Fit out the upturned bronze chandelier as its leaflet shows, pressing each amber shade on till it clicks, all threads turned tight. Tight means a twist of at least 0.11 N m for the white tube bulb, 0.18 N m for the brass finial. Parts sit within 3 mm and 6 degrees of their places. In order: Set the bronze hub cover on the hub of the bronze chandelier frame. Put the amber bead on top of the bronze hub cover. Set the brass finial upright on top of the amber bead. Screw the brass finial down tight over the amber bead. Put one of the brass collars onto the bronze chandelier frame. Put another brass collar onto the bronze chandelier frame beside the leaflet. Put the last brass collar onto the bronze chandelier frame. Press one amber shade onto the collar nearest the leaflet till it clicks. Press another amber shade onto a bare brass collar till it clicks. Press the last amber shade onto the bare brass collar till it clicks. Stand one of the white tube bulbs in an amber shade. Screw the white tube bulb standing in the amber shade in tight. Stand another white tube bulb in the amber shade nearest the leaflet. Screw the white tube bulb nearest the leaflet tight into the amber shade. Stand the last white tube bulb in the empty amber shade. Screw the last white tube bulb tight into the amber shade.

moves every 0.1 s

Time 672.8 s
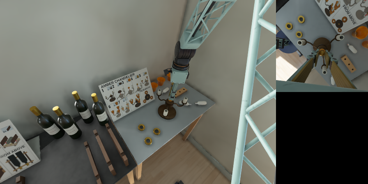C544 R560650390500600500527500596025e558472318

R500500500500542500500
R500500500500541500500
R500500500500541500500
R500500500500542500500
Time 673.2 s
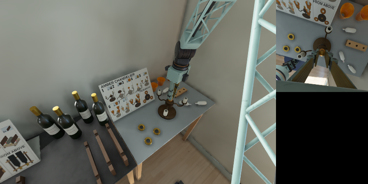C544 R560650390500600500577500564025e558472318

R500500500500542500500
R500500500500541500500
R500500500500541500500
R500500500500542500500
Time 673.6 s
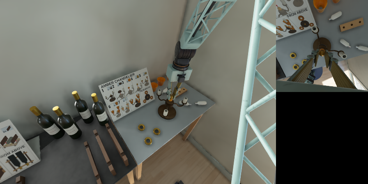C544 R560650390500600500600500507025e558472318

R500500500500542500500
R500500500500542500500
R500500500500542500500
R500500500500542500500
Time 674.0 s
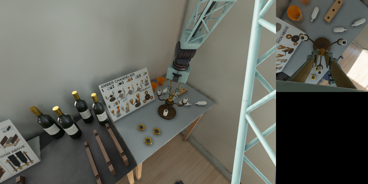C544 R560650390500600500585500448025e558472318

R500500500500541500500
R500500500500541500500
R500500500500542500500
R500500500500542500500
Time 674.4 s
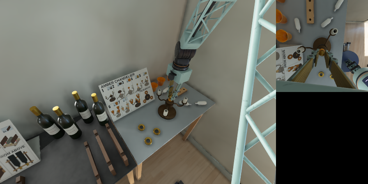C544 R560650390500600500539500408025e558472318

R500500500500542500500
R500500500500541500500
R500500500500541500500
R500500500500542500500
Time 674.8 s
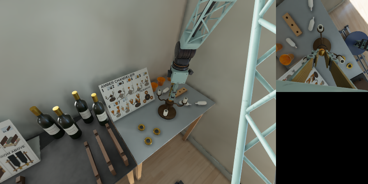C544 R560650390500600500479500402025e558472318

R500500500500542500500
R500500500500541500500
R500500500500541500500
R500500500500542500500
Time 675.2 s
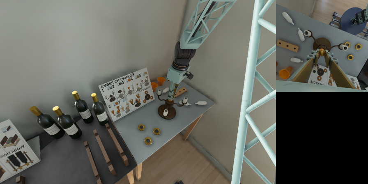C544 R560650390500600500427500432025e558472318

R500500500500542501500
R500500500500539501500
R500500500500525500500
hold
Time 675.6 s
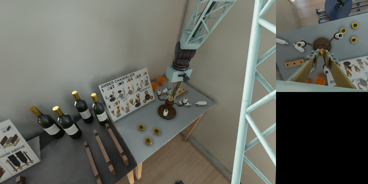C544 R560650390500600500403500478025e558472318

hold
hold
R500500500500500500510
hold
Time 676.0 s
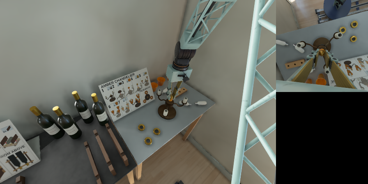C544 R560650390500600500402500479025e558472318

hold
hold
hold
hold
R500500500500491500500
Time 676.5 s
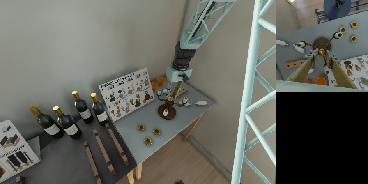C544 R560650390500600500402500479036e558472318

R500500500500474500500
R500500500500462500500
R500500500500458500500
R500500500500458500500
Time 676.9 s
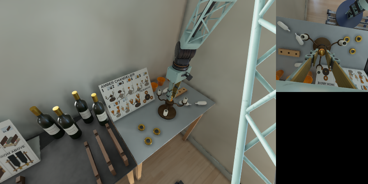C544 R560650390500600500423500436035e558472318

R500500500500458500500
R500500500500458500500
R500500500500459500500
R500500500500459500500
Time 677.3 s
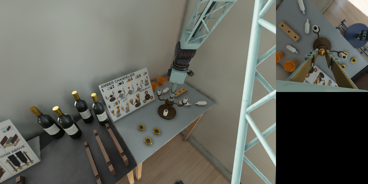C544 R560650390500600500474500403035e558472318

R500500500500458500500
R500500500500458500500
R500500500500458500500
R500501500500459500500
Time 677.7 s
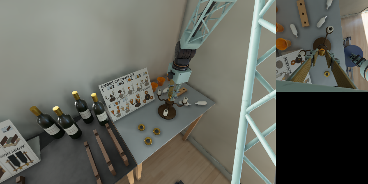C544 R560650390500600500535500406035e558472318

R500501500500459500500
R500500500500458500500
R500499500500458500500
R500500500500458500500
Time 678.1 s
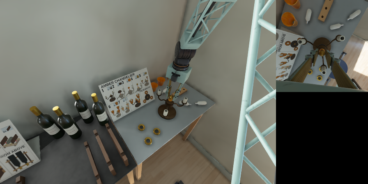C544 R560650390500600500583500444035e558472318

R500500500500459500500
R500500500500459500500
R500500500500458500500
R500500500500458500500
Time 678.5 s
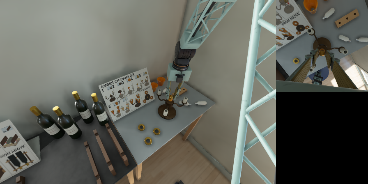C544 R560650390500600500600500502035e558472318

R500500500500458500500
R500500500500459500500
R500500500500459500500
R500500500501458500500
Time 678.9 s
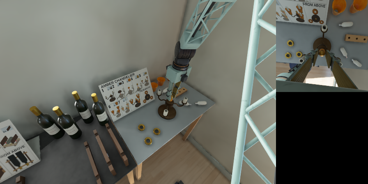C544 R560650390500600499580500559035e558472318

R500500500501458500500
R500500500500459500500
R500500500500459500500
R500500500500458500500
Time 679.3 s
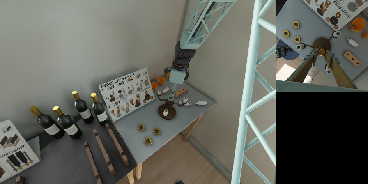C544 R560650390500600500531500595035e558472318

R500500500500458500500
R500500500500458500500
R500500500500458500500
R500500500500459500500
